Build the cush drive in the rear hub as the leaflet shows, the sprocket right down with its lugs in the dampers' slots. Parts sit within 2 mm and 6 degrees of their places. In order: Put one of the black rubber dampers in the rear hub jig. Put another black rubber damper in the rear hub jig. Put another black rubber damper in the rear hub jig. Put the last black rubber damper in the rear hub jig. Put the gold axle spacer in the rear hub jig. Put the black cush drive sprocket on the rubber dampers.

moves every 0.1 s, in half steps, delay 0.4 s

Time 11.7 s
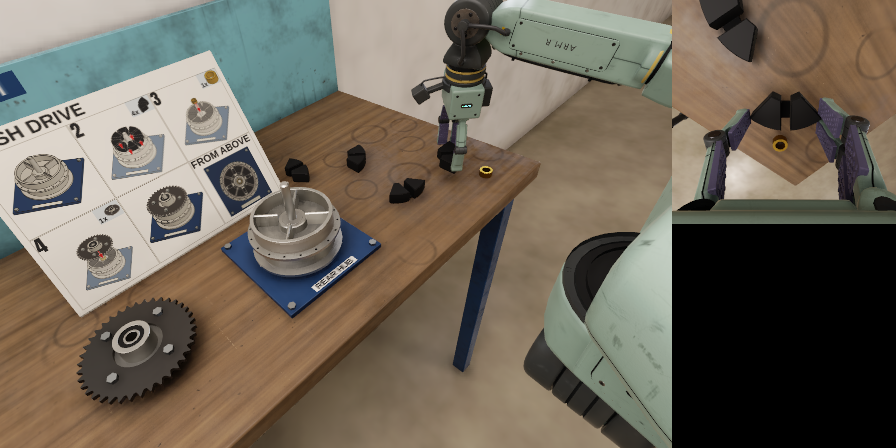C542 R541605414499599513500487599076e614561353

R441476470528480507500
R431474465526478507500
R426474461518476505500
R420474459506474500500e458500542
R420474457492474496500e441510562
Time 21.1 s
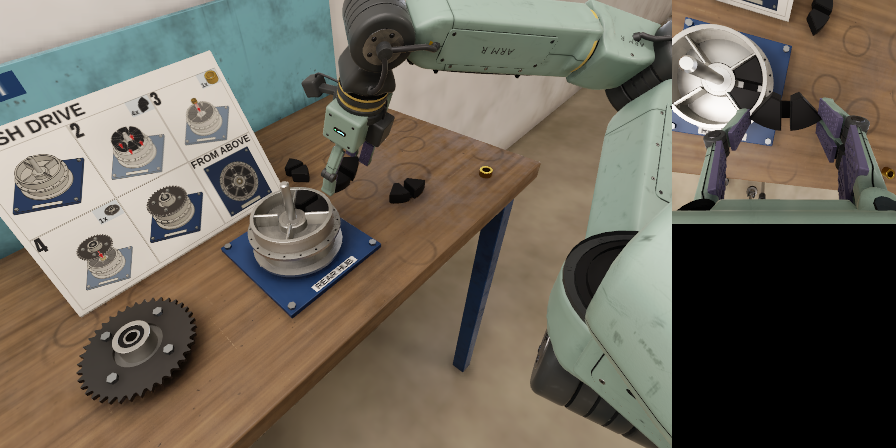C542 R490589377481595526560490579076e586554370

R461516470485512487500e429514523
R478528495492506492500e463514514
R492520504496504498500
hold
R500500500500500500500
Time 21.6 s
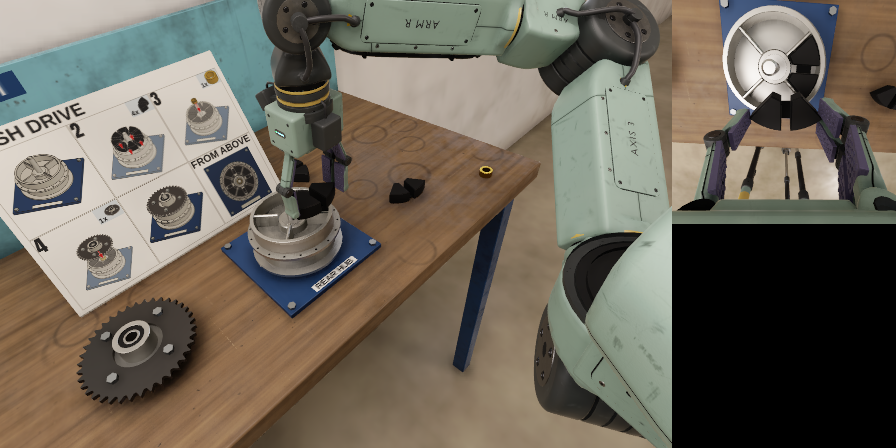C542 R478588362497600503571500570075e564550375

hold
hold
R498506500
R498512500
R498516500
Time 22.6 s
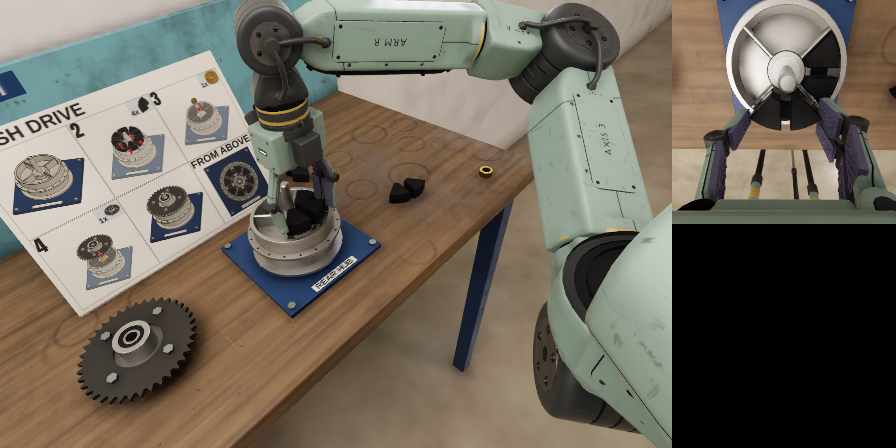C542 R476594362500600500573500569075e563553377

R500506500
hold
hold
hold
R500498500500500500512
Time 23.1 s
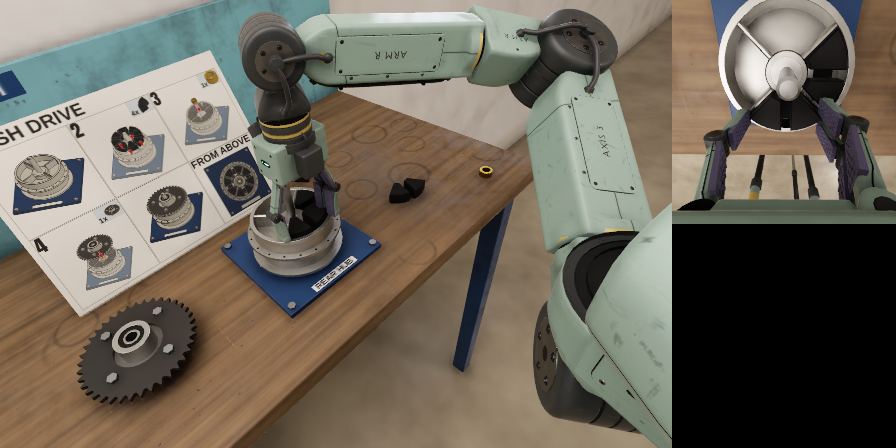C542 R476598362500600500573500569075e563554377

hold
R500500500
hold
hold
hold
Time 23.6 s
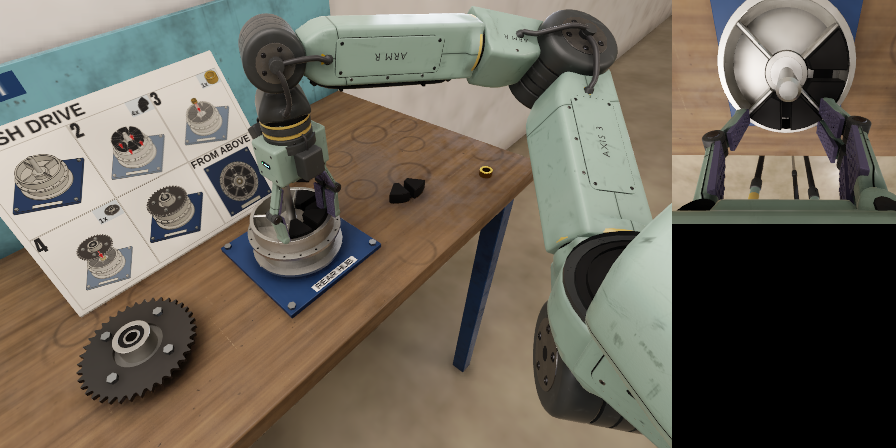C542 R476598362500600500573500569083e563554377

R504482500502500502500
R512468502506502506510
R529472519513506515500
R544486540521508521500
R550498552525510523500
R550504550527510521500
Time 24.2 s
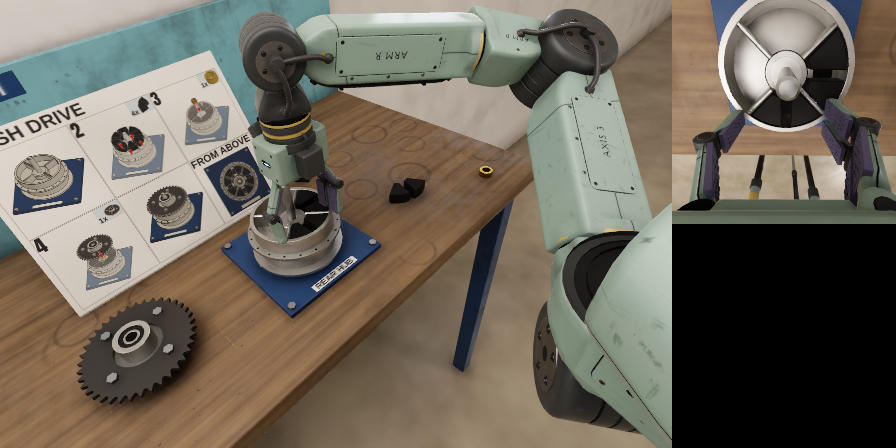C542 R476595362499600501573500568088e565552376

R550510552529510519500
R552512552527512517500e581534473
R560516559518514509500
R567522565508514498500
R568524561492514490500
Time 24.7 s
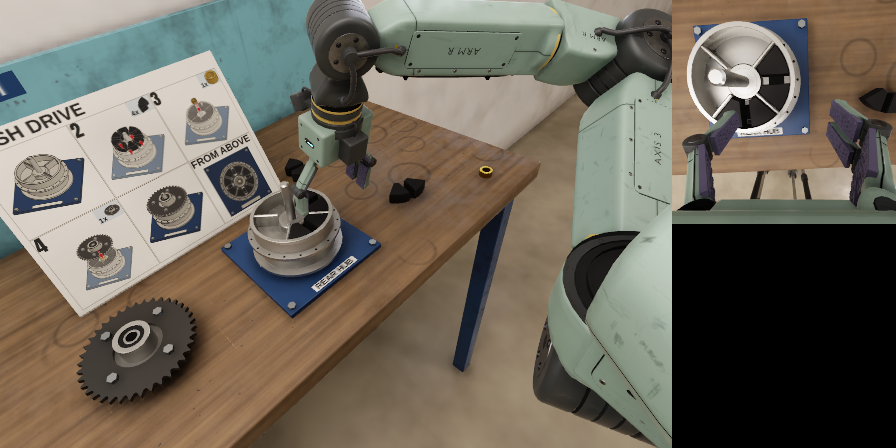C542 R489593374481595524578500562098e590557370

R560522553479512483500
R554522548471512483500
R548524544469510483500
R546526540469510485500
R543530536469510487500
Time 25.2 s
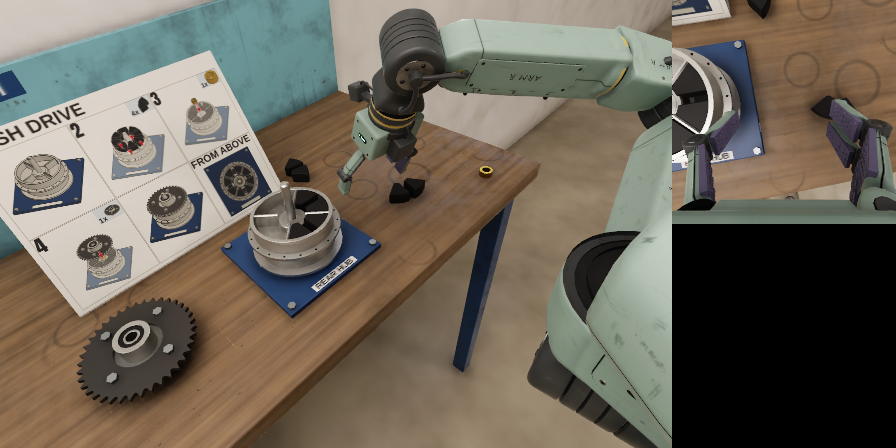C542 R506599390484593532585497552098e603564364

R529534525476508491500e494504506
R513532513488504496500e496488498
R506518504e498486496
R502506500498500498500e498492498
hold
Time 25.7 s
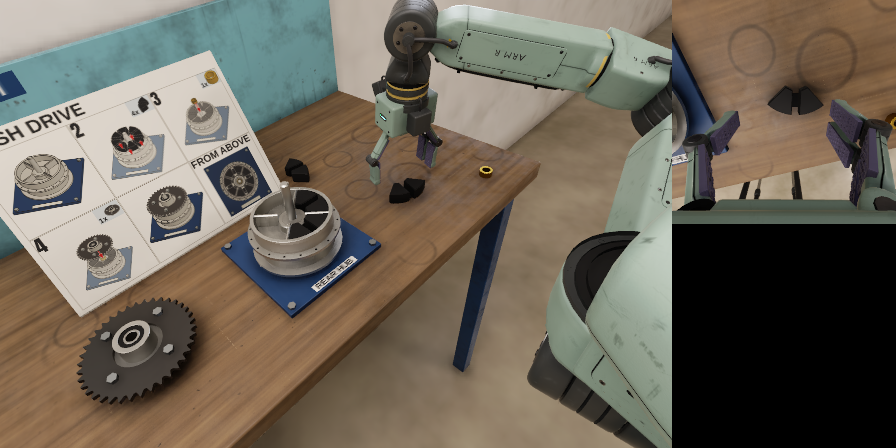C542 R518606401498600504590500544098e601566367

hold
hold
hold
hold
hold
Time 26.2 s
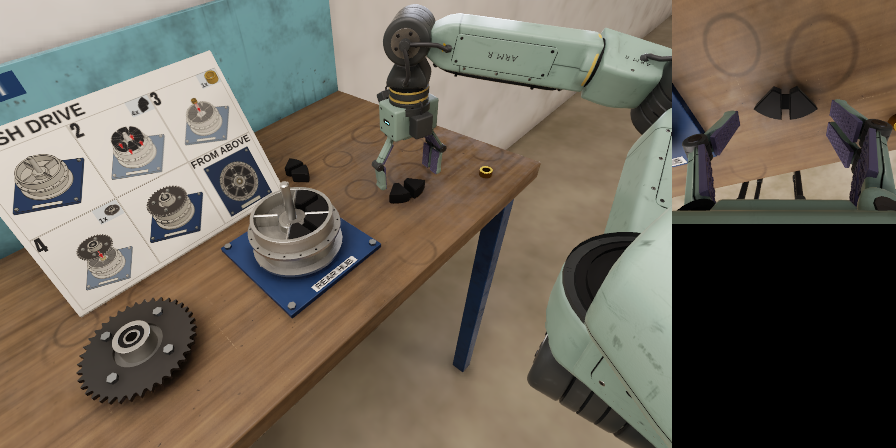C542 R520610402500600500590500544098e601564366

hold
R498516500502500502493
R498530500502498502500
R500530500
R502522500500500500477
R500512500
R500504500
R500502500
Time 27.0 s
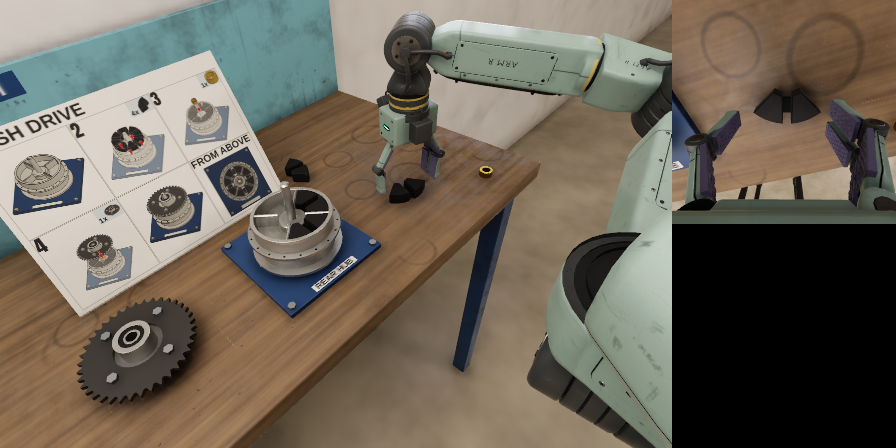C542 R519614402499600500590500544091e602567366

hold
hold
hold
R500484500
R496464498504502500500
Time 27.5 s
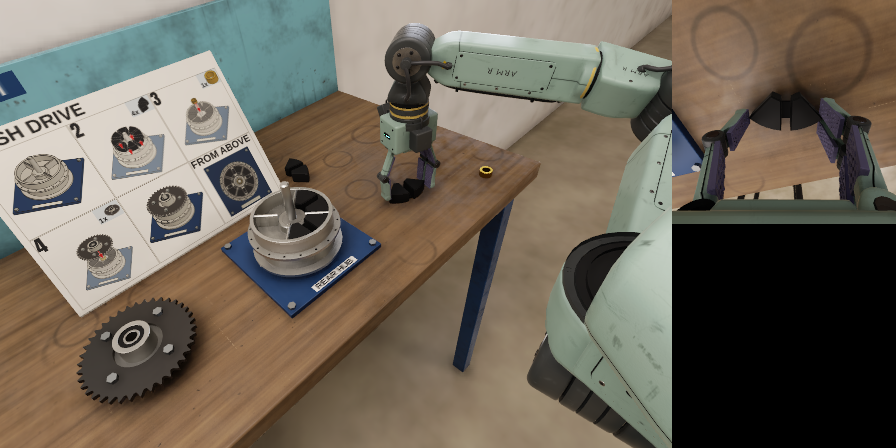C542 R519616402499600501590500544077e602567366

R484444489512512504500
R473432483520522509500
R463436478522526511500
R457446474521526515500
R455456474521524517500e496482494
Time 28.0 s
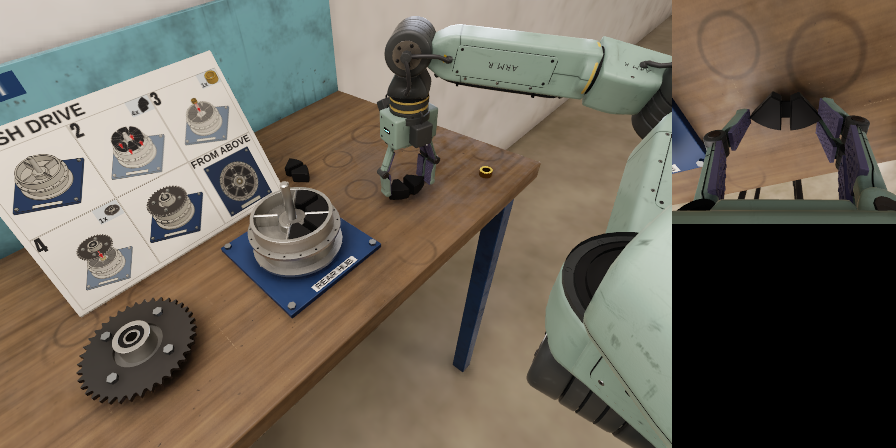C542 R519611401499600503590500543076e602563365

R455458472519524519500e494504508
R453460472517522523500e492504508
R451462470515522525500e492492502
R451464470513522527500e485506513
R447462468511522528500e479508519
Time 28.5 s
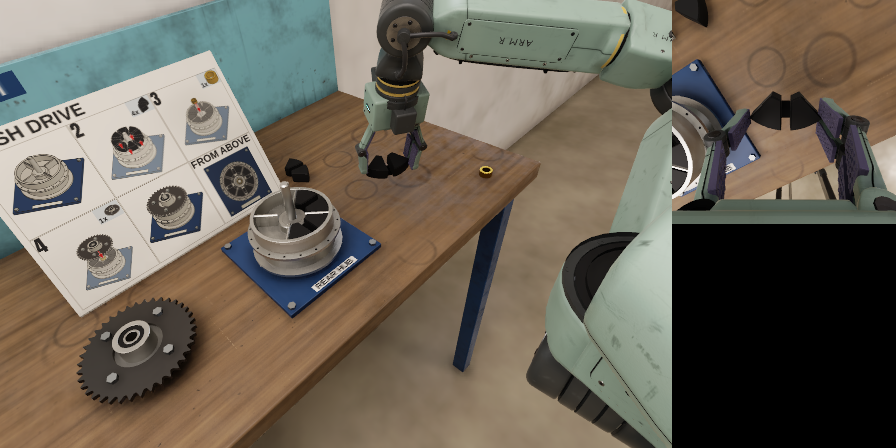C542 R508595395490596525598505520076e600556363

R443464466503522528500e471494515
R440464461497524526500e457494522
R438464457489526522500e441498532
R436466457481524517500e433484525
R438470457476524511500e427476521
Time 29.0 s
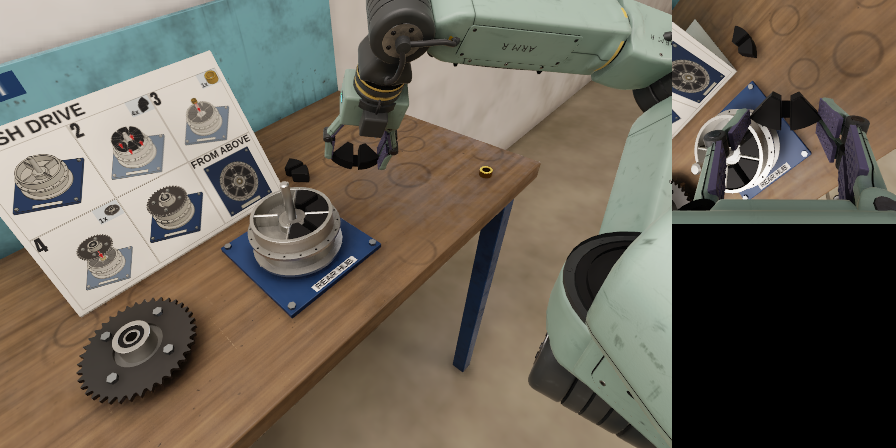C542 R494585386474588540596528501076e596555366

R444476460472522503500e415488526
R444480462470522497500e411486520
R445486464472522495500e418476507
R446490462474522491500
R448498462474522489500
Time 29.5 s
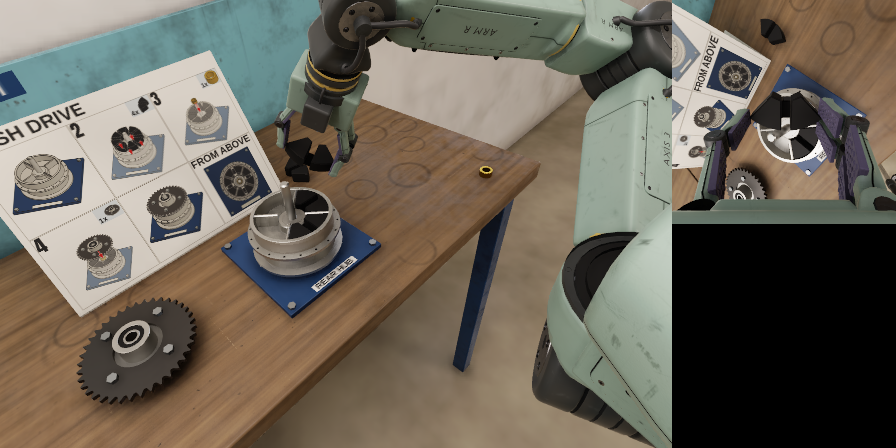C542 R477575375470589534587540473076e576551373

R455518468477524487500
R465540477479526485500
R482558489481526483500
R498568500485526481500
R506560504489518488500
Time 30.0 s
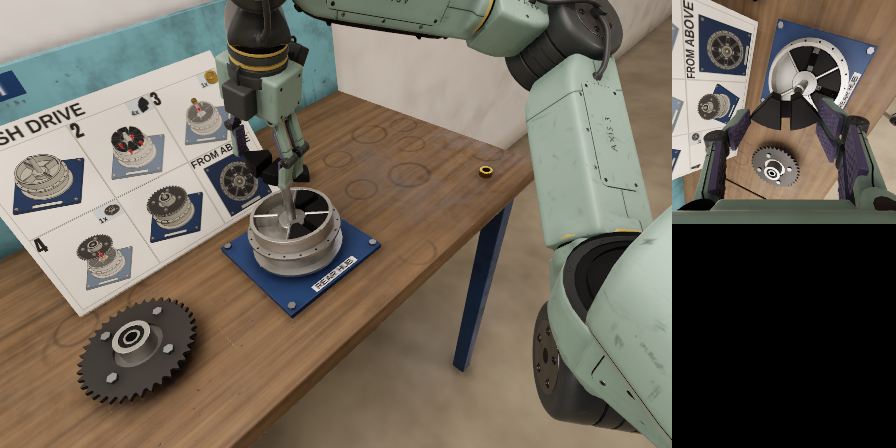C542 R462573365483597514581522446076e554545373

R508542504494510492500
R506522502
hold
hold
hold
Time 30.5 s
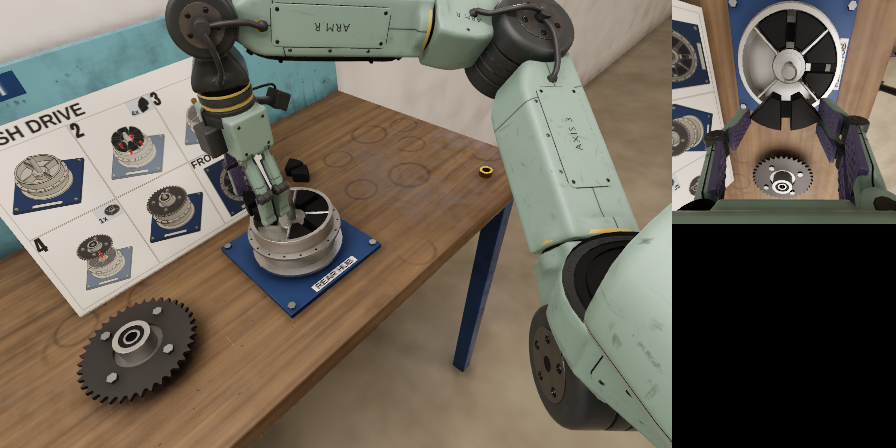C542 R459589363499600502569502428076e547548375

R500506500498500500500
R500514502e500514508
R500518502
R500518500
R500518500
R500518500
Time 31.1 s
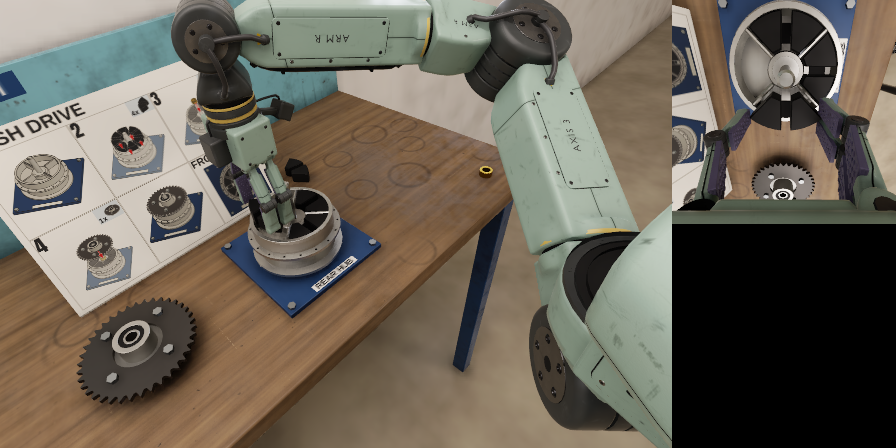C542 R460592363500600501568500427076e547549376

R500514500
R500510500
R500506500
hold
hold
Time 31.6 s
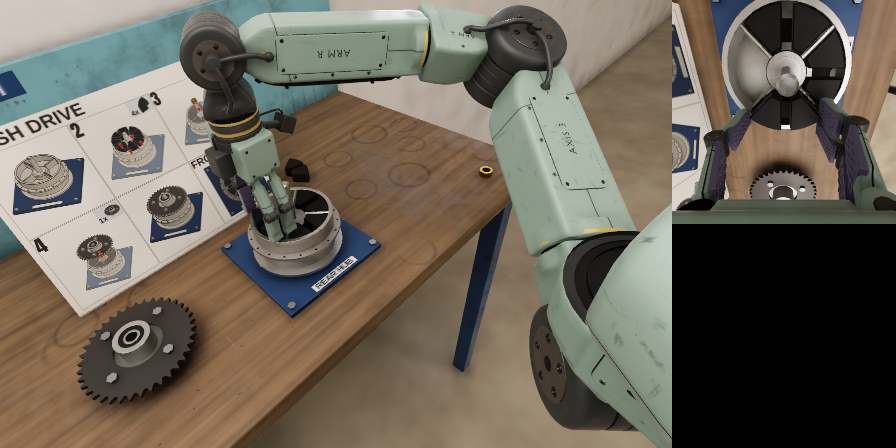C542 R460597363500600501568500427076e548551377

hold
R500500500500500500512
hold
hold
hold
hold
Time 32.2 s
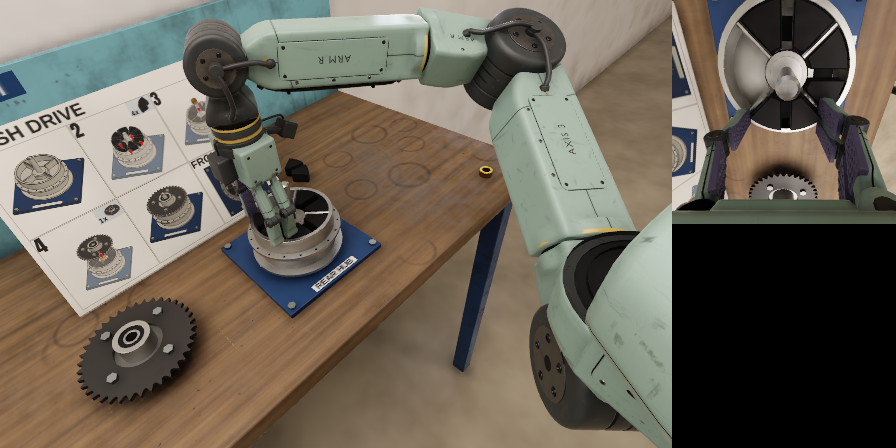C542 R460598363500600501568500427076e548552377

hold
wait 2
R500484500502500502500
R504466504504502506510
R525458519511502514500
R547460536519502523500
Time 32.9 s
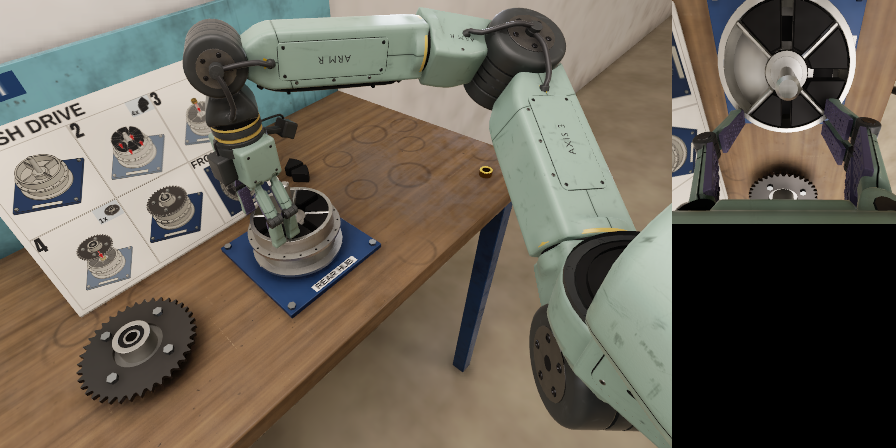C542 R460598363500600501568500427088e548552377

R556468546523504525500e602504492
R554476546525504523500e592528500
R548482550527504523500e580546503
R546486554527504521500e576538495
R544490560529504517500e575526487
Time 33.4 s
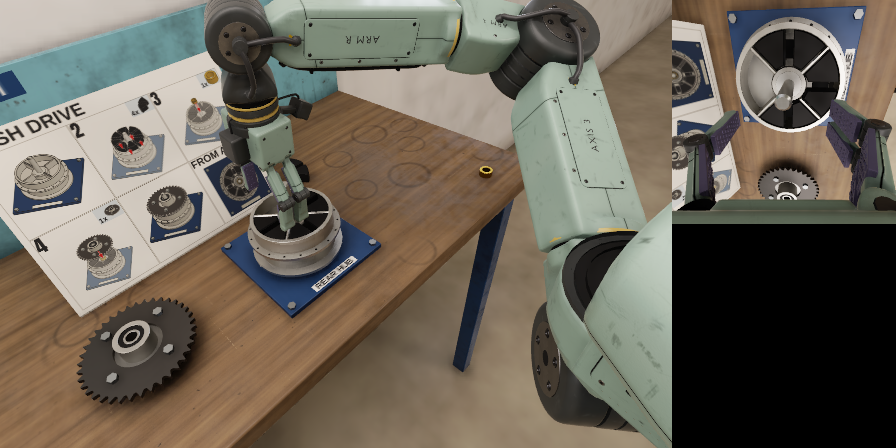C542 R467589369487598512566517427098e564549375

R535494566529506515500e565522485
R527504579526506511500
R518512591520506507500
R504520594508506498500
R490528592494506492500
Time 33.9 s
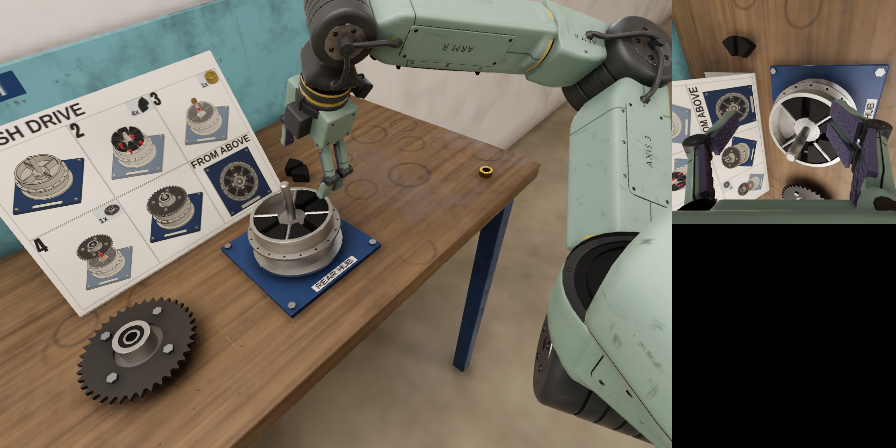C542 R480585384469587538557549434098e585559373

R477534581483506487500
R471534565475504485500
R464534555471504483500
R460536546469504483500
R458536540469504483500
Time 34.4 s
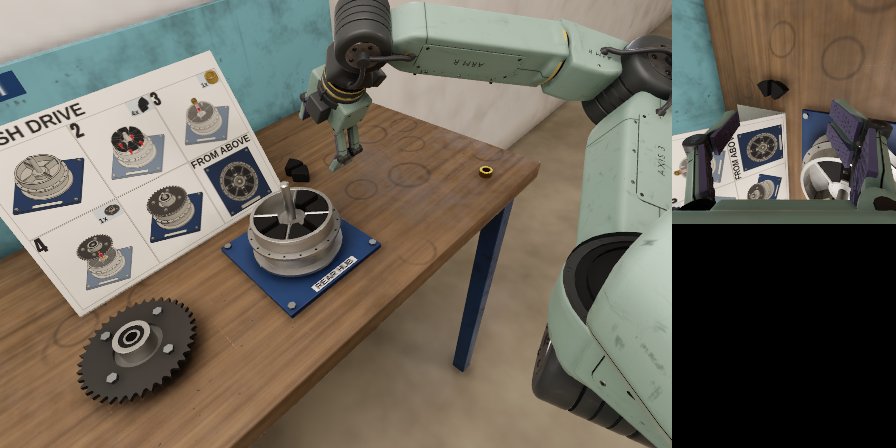C542 R481590408472584545553553434098e584563375

R456536538471504483500
R456538536473502481500
R459540534473502483500
R471538523481502487500
R486534509488502492500
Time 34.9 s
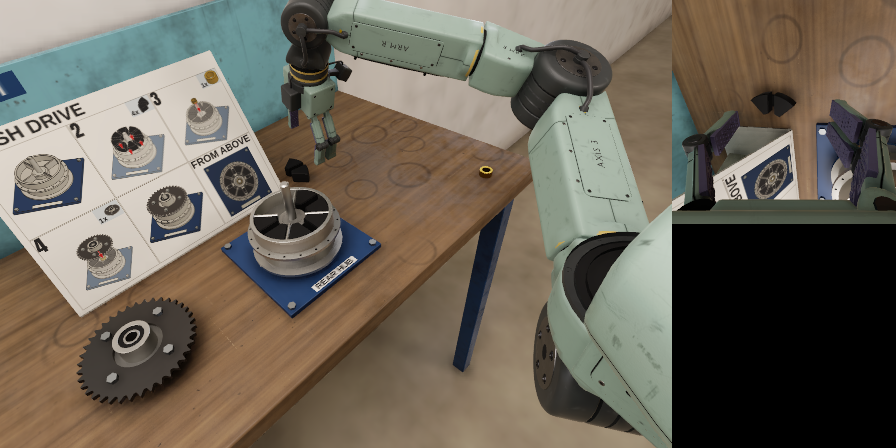C542 R472599422488597519557523421098e558565382

R494520502
R498506500
R498500500
hold
hold
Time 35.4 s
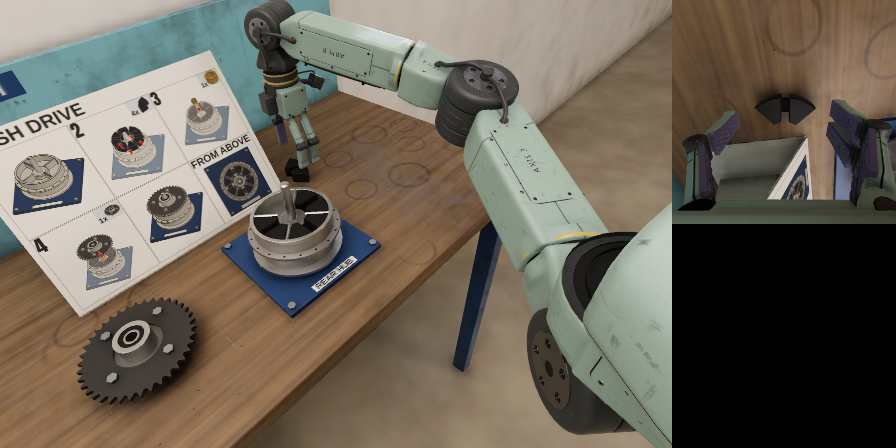C542 R464609429500600499557499418098e539569382

hold
R500514500500500500493
R500530500
R500532500
R500522500500500500478
R500512500
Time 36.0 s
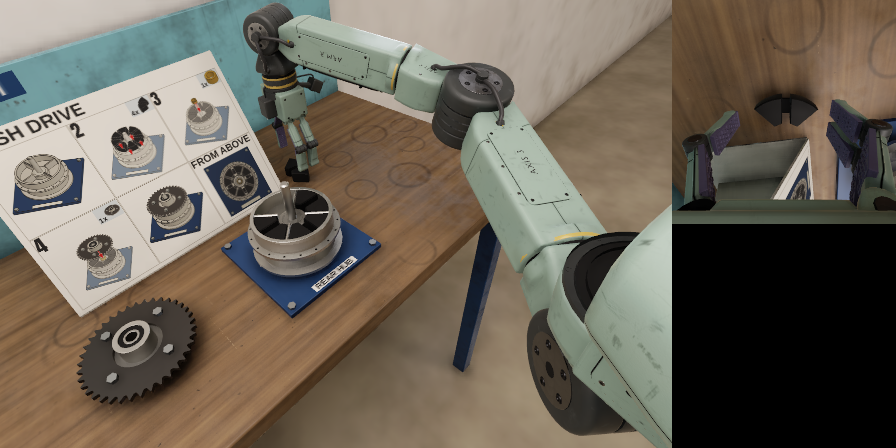C542 R464610429500600500557500418098e539569382

hold
hold
hold
hold
hold
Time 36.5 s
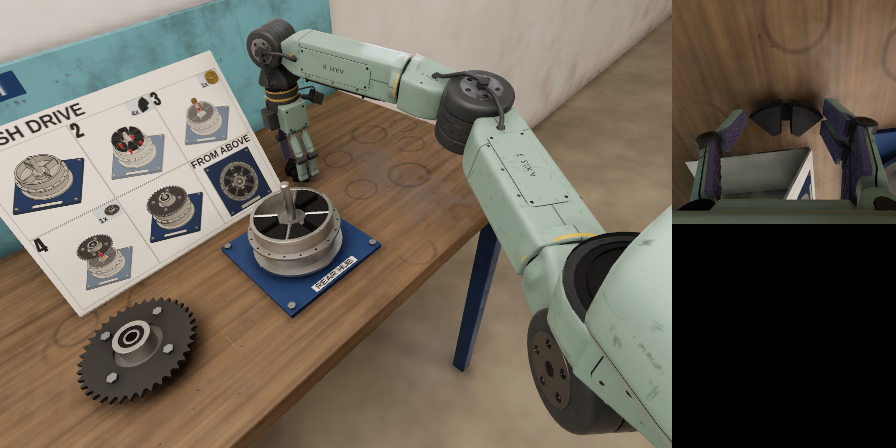C542 R464616429500600500557500418078e540572383

R500484500
R500464498502496502500
R498452494508484504500
R498450488514474507500
R497456482518468509500
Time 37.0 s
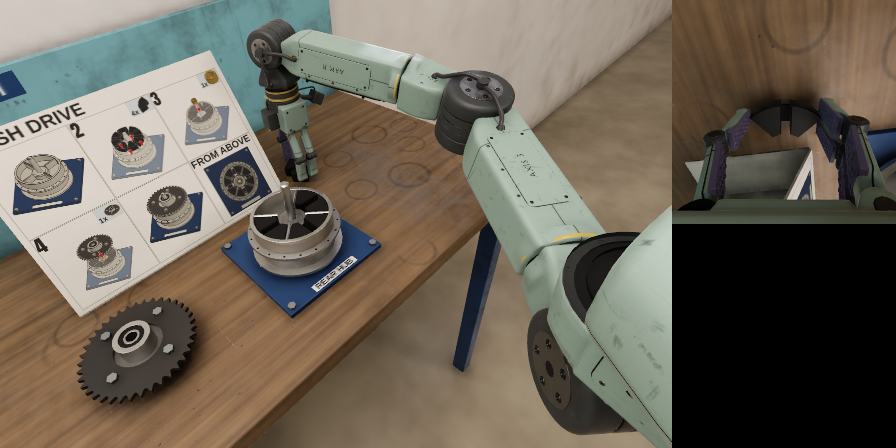C542 R464616429500600500557500418076e540571383

R497466480518468509500
R495470476516468507500
R495470474516468507500
R495472472518468507500
R497472472520468505500
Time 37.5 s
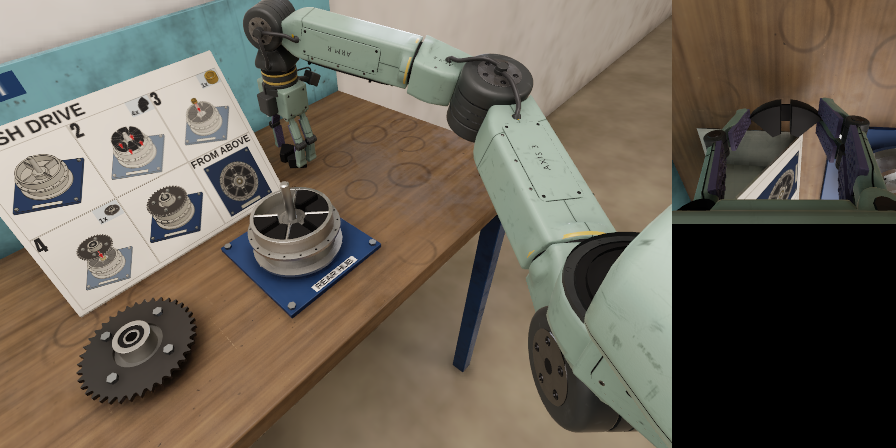C542 R463604426493599511572512432076e548565382

R495474470520468505500
R495476470518470505500
R495476468516468501500
R495476466516468499500
R494478460512466495500
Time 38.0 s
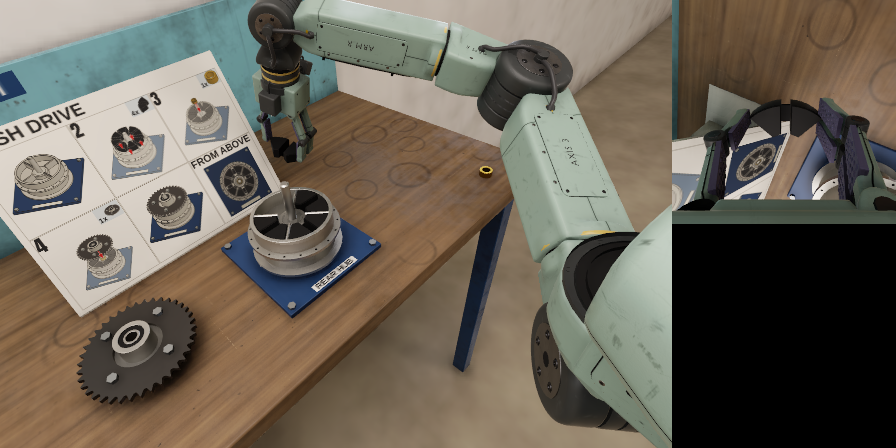C542 R462596418483595525588526460076e558562381

R496478458508466492500
R494480458504466488500
R496482460501466486500
R496486460497466484500
R496488462493468482500
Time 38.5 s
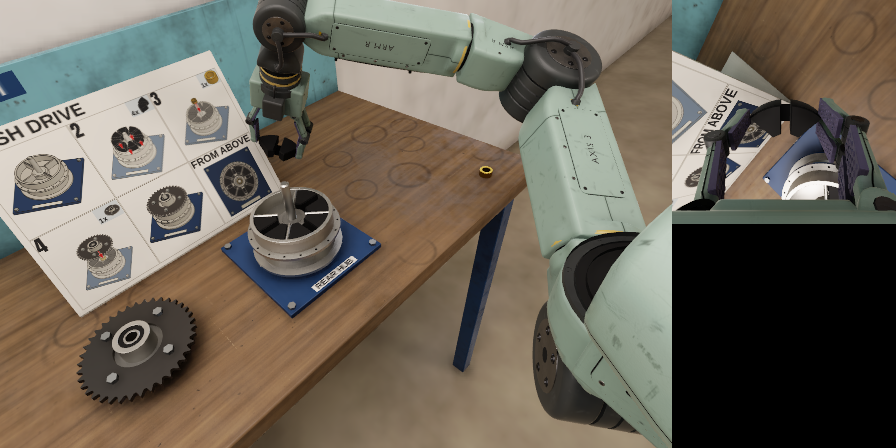C542 R461590409475591532596529493076e562559379

R496490462491470482500
R496492460491470482500
R496494458491468482500
R496498460491468484500
R498504460491468484500
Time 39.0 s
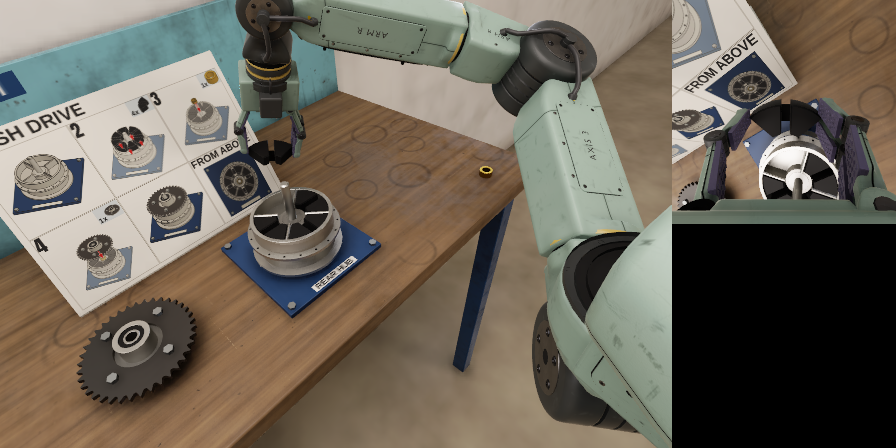C542 R459585397480595522596515524075e556556379

R498508462489470484500
R500514462489468484500
R503520464489468486500
R507524474492478490500
R511526482494486494500
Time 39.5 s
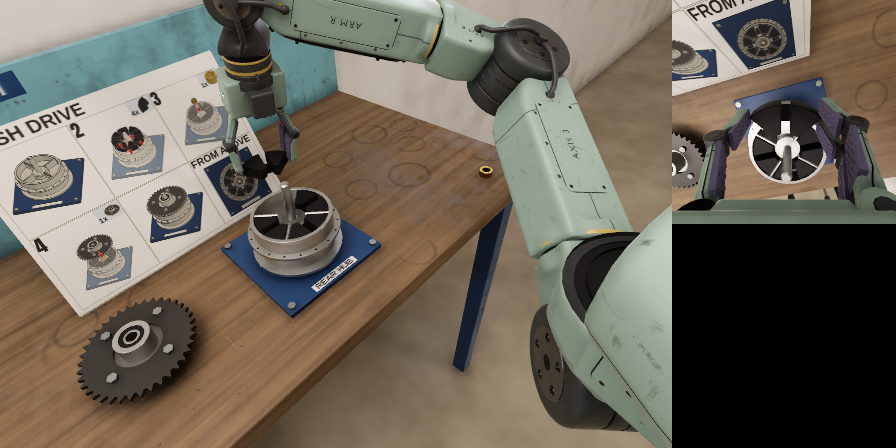C542 R458585386491599509586503551075e548556378

R506516492
R502504498
hold
hold
R502506500
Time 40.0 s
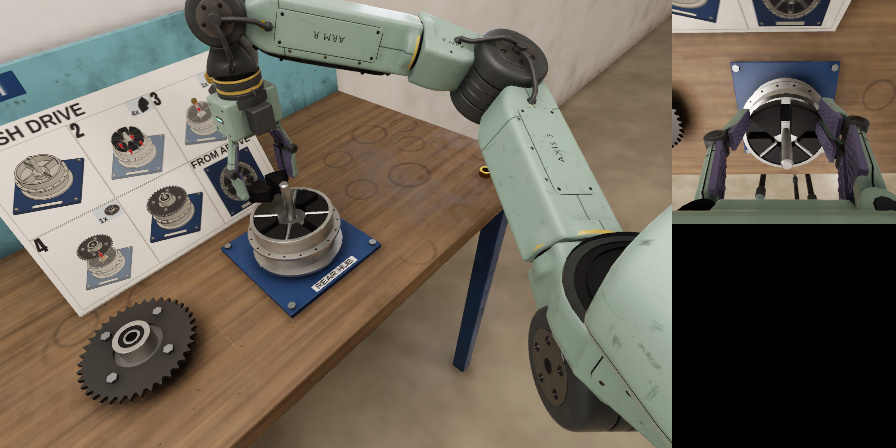C542 R460591379500600500573500569076e545559380

R504512500
R502518500
R500518498
R500518498
R500518500
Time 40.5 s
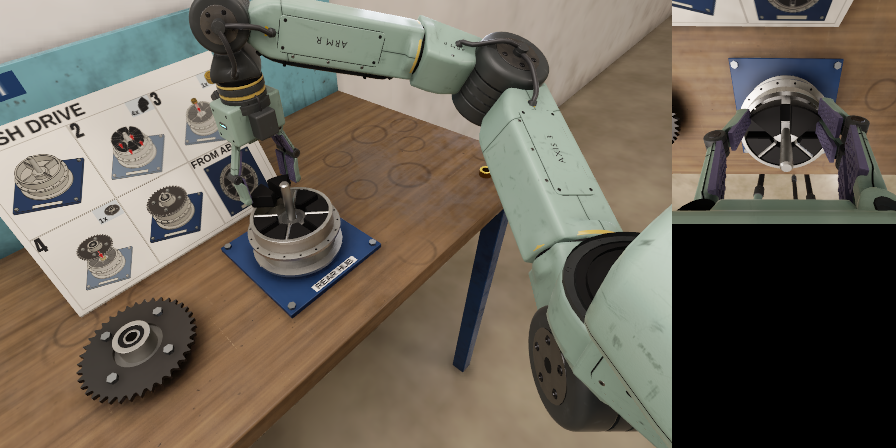C542 R460592379500600500573500568075e546559380

R500516500
R500512500
R500506500
hold
hold
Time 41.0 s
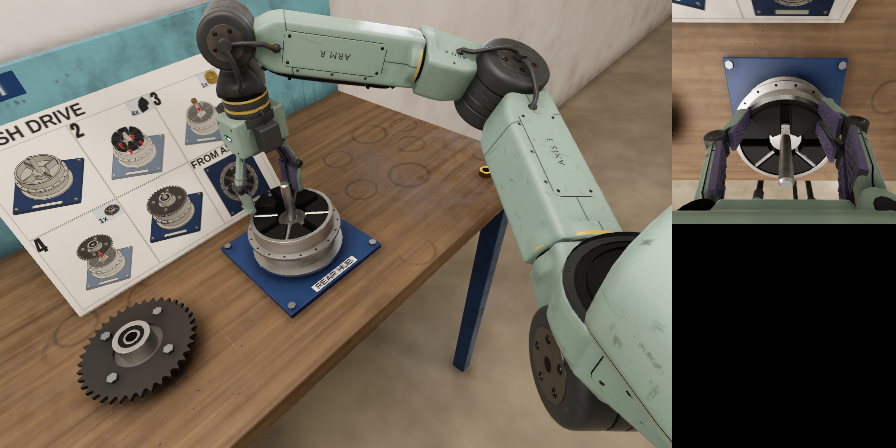C542 R460597378500600500573500568075e547562381

R500500500500500500512
hold
hold
hold
hold
hold
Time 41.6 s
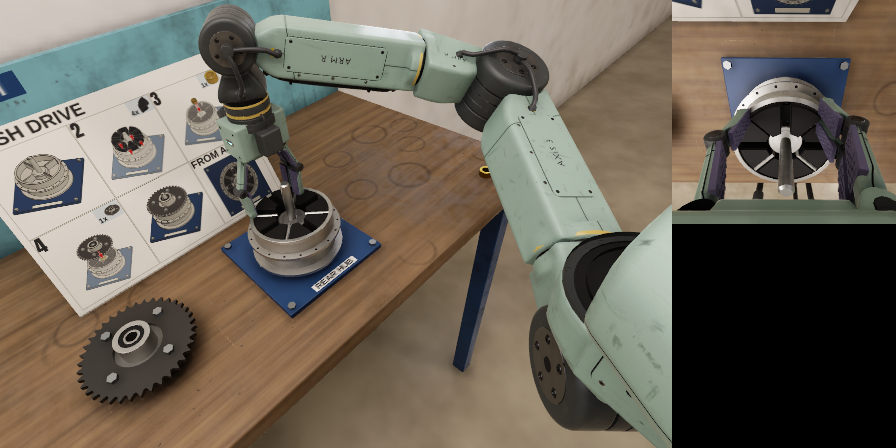C542 R460598378500600500573500568077e547562381

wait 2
R502484504504500502500
R506468508508502506460
R527466513515508513460
R549474520523512517460e578496497
R559484522527512521460e592502494
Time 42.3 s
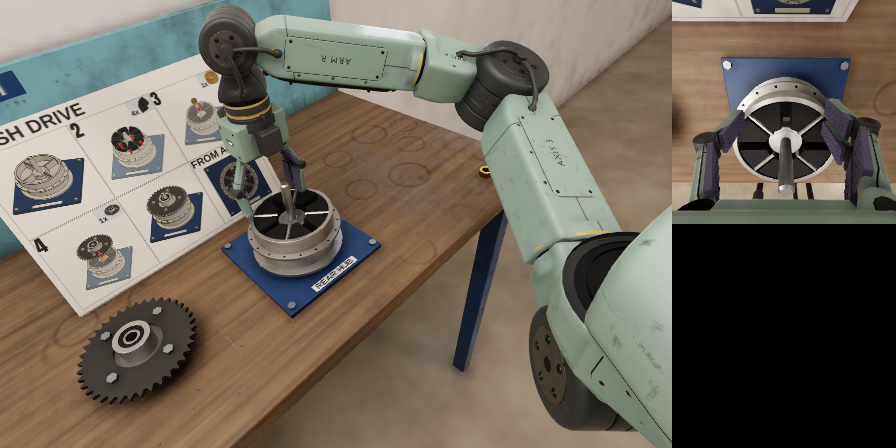C542 R460598379500600500573500568088e547561381

R557490520525512521466
R557494518525512519500
R559494518525512519500
R561496521525512521500
R565498523525514519500
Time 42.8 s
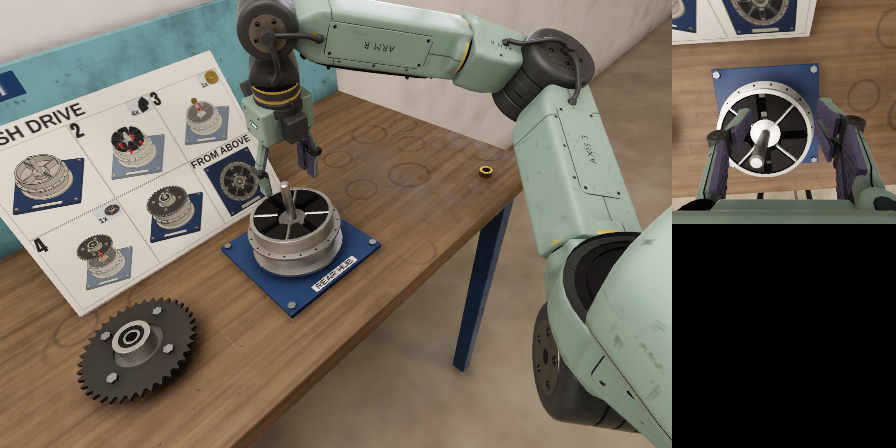C542 R471591383486597521579498562063e568560379

R569500523525514519500
R573502523525514517500
R581506525523518513500e586540458
R591510528520520511500
R597512530512522504500
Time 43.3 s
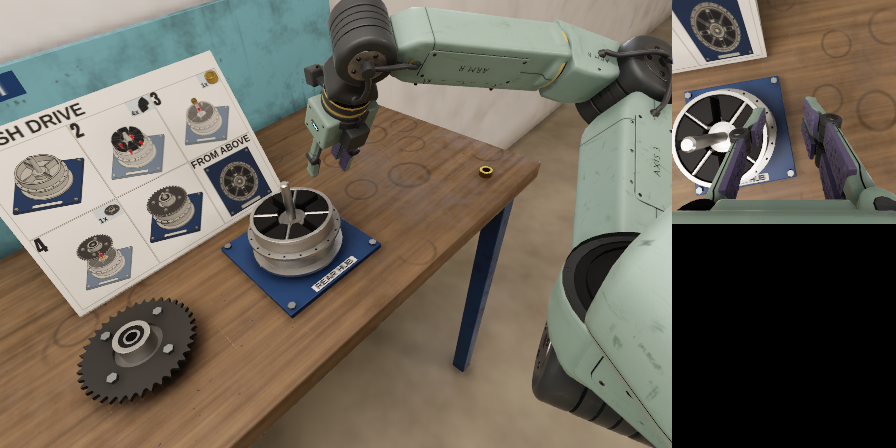C542 R489589389472584546586500551042e594565371

R601514528504522496500
R599518528494524490500
R599522528487524487500
R599524528481524487500
R597528526480524491500
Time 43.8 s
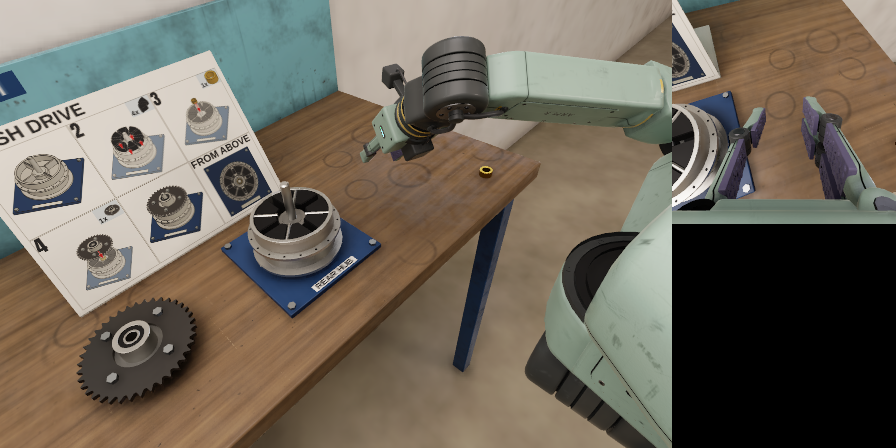C542 R513592396475572565594501535042e616576356

R595532526484524495500
R595534526488522498500
R595540528492520502500
R583542527496518506500
R557540524498512506500
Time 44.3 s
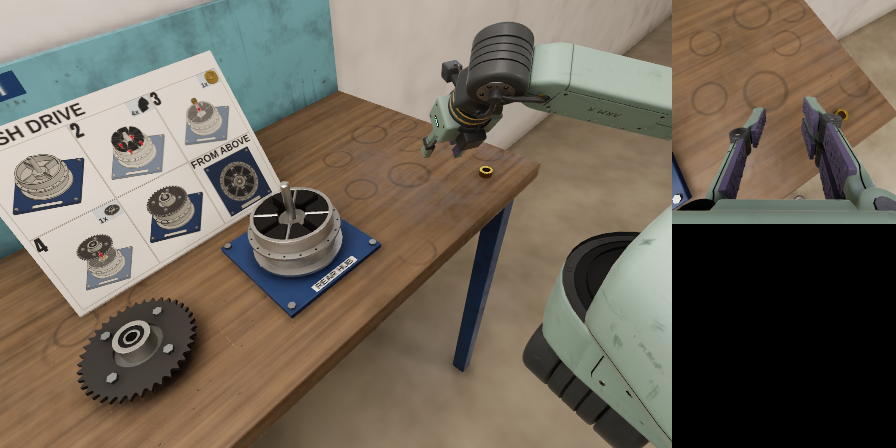C542 R540598403495582558599496514042e626579344

R527532521500506504500
R507518512
hold
hold
R500508508500502498492
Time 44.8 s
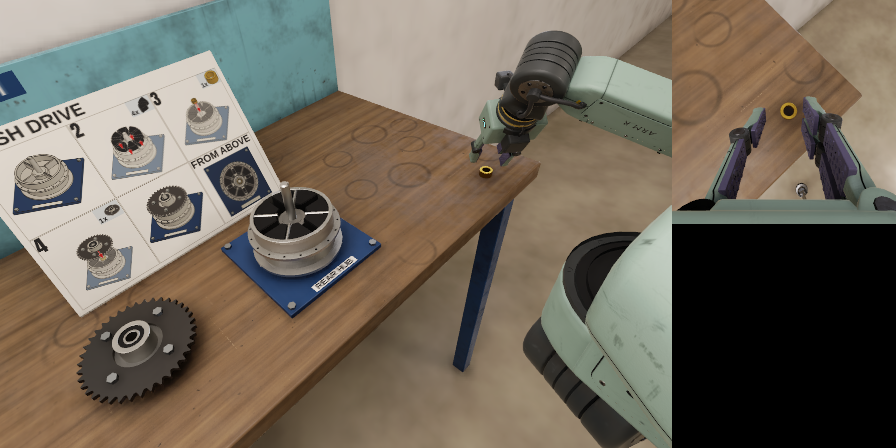C542 R561609410500585553600500499042e633589334

R499516514
R498522510
R498522502
R500518500
R500512500500500500476
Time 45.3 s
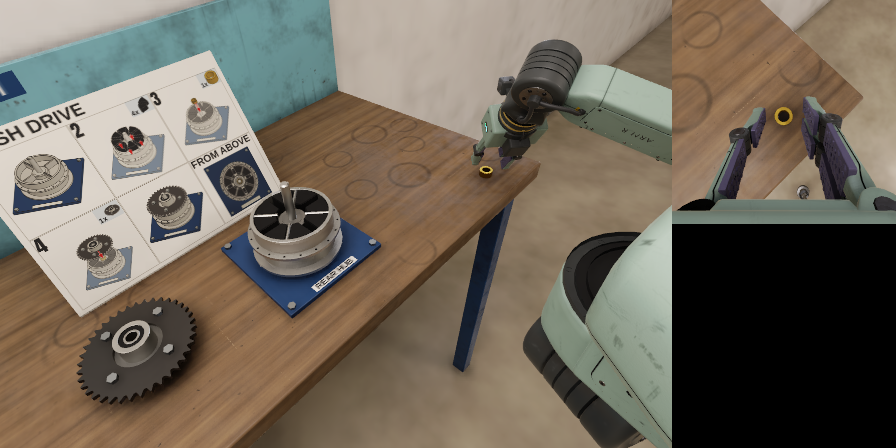C542 R561612412502585553600499498042e633590335

R500508500
hold
hold
hold
R500482500500500500492
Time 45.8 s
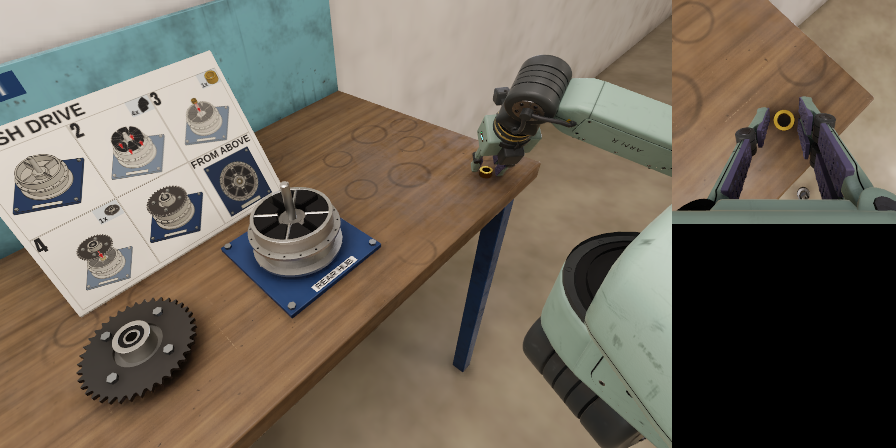C542 R561616413502585553600499498027e633592334

R494462498500498500500
R471442487504490498500
R445432474508482496500
R425436465510478496500
R414448460512476497500
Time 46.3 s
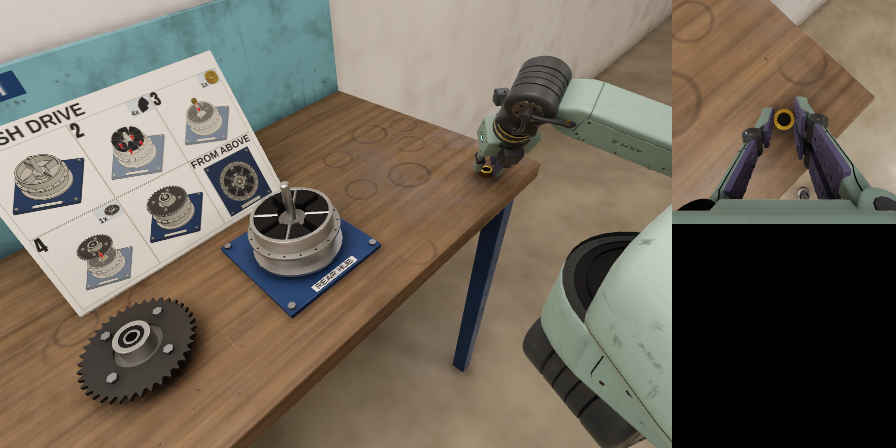C542 R561614413502585553600499498023e633590335

R410458458514476499500e472472539
R408458458516474501500e468476541
R406458458516474501500e468474543
R408462458512474502500
R408464456508474502500
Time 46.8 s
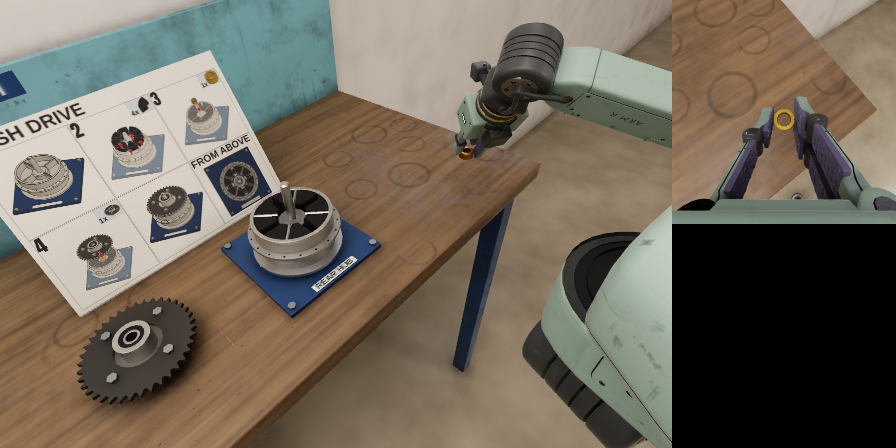C542 R543598405494579560599495516022e627580343

R406464454502472502500
R404464454496472502500
R406466456490472500500
R406466456486472497500
R406468454484472497500
